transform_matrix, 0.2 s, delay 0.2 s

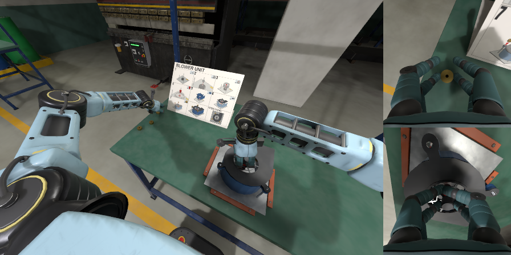R 438 -19 111, 7 -16 -99, 92 38 0, 0, tips 19 -10 127, 19 -1 122, -19 18 131, -19 -17 131. L 624 539 30, 61 21 -76, 33 -94 0, 22, tips 18 18 132, 19 -20 131, -19 -20 131, -19 20 131. Base. Head 27 46. Camera 126 39 551, 62 32 -72, 45 -89 0
right matrix: -0.378 0.923 0.069 0.438 0.910 0.384 -0.155 -0.019 -0.170 0.004 -0.985 0.111; gripper: 0.000; thumb: 0.019 -0.010 0.127; index: 0.019 -0.001 0.122; middle: -0.019 0.018 0.131; ring: -0.019 -0.017 0.131
left matrix: 0.722 0.329 0.609 0.624 0.249 -0.944 0.215 0.539 0.646 -0.003 -0.763 0.030; gripper: 0.022; thumb: 0.018 0.018 0.132; index: 0.019 -0.020 0.131; middle: -0.019 -0.020 0.131; ring: -0.019 0.020 0.131
base: 0.000 0.000 0.000
head: 0.471 0.800

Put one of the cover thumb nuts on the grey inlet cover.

right matrix: -0.417 0.909 0.005 0.438 0.909 0.417 -0.009 -0.019 -0.010 0.001 -1.000 0.108; thumb: 0.019 -0.006 0.125; index: 0.019 -0.001 0.123; middle: -0.019 -0.004 0.120; ring: -0.019 0.004 0.121
left matrix: 0.722 0.329 0.609 0.624 0.249 -0.944 0.215 0.539 0.646 -0.003 -0.763 0.029; gripper: 0.011; thumb: 0.018 0.011 0.130; index: 0.019 -0.012 0.129; middle: -0.019 -0.012 0.129; ring: -0.019 0.012 0.129
